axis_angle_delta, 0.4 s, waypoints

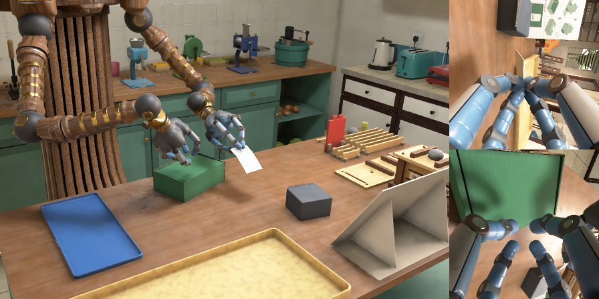R 700 -53 162, -5 62 -79, 66 61 44, 30, tips 0 -25 179, 25 0 179, 0 25 179, -25 0 179. L 811 107 178, 91 -14 -38, 37 66 65, 2, tips 0 10 178, 11 0 178, 0 -11 178, -11 0 178. Base. Camera 1764 -1063 807, -61 69 -39, 75 67 2

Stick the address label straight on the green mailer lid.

right position: 0.0 -0.1 0.0; gripper: 3.0; thumb: 0.0 0.1 0.0; index: 0.0 0.0 0.0; middle: 0.0 0.0 0.0; ring: 0.0 0.0 0.0
left position: -14.4 -7.4 -0.2; rotation: 0.02 -0.02 1.00 10.6; gripper: 0.0; thumb: 0.0 -0.9 -0.5; index: -1.4 0.0 -0.8; middle: 0.1 1.2 -0.7; ring: 1.5 0.0 -0.9
base: 0.0 0.0 0.0
